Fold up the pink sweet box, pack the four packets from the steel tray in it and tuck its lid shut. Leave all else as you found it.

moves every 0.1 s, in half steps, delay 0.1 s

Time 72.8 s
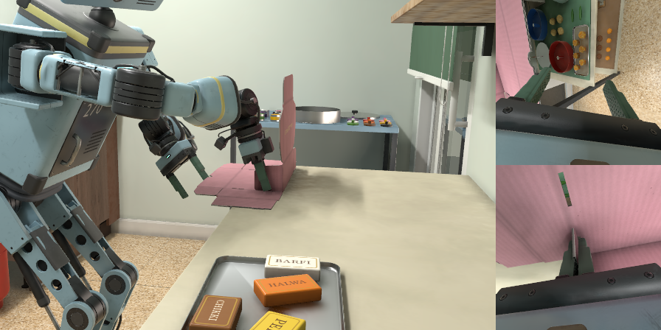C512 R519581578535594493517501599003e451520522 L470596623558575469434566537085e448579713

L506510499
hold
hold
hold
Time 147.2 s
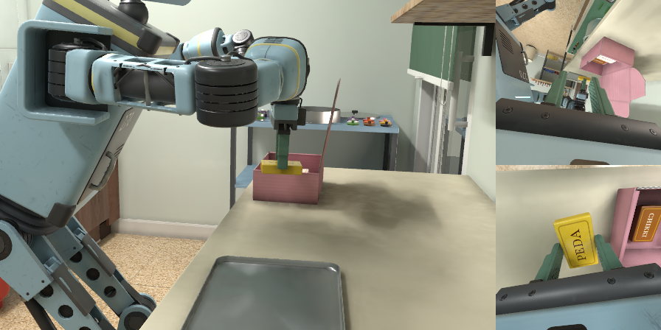C512 R523557537500600499500501600052e496513461 L501529656497564424600504499036e428506715

R523502630502524500500e549498620
R523502624500518500500e536498617
R519512605500510500500e522504598
R516518577502504500500e511508571
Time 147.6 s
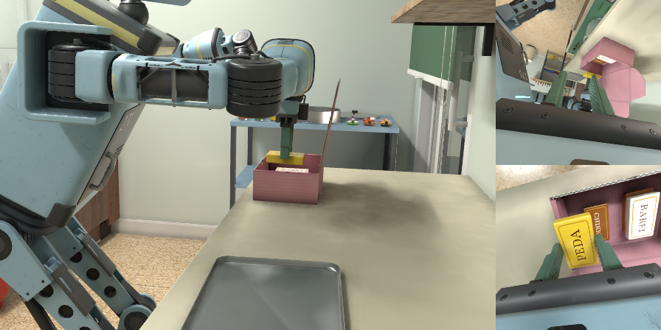C512 R528557564500600499517501599052e506513488 L501529656497564424600504499036e428506715

R510514539502502500500e506504540
hold
R500500500
hold
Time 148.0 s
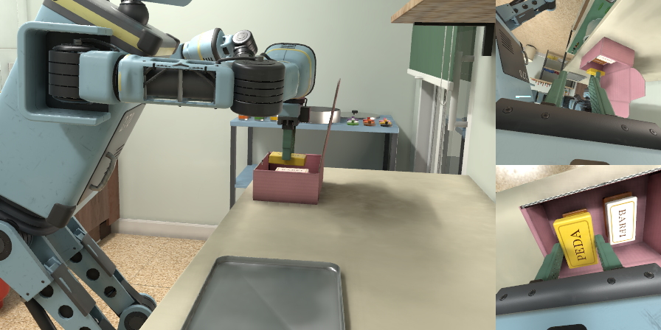C512 R530560572500600500518500598052e508514498 L501529656497564423600504499036e428507715

hold
hold
R500524498
R500550500
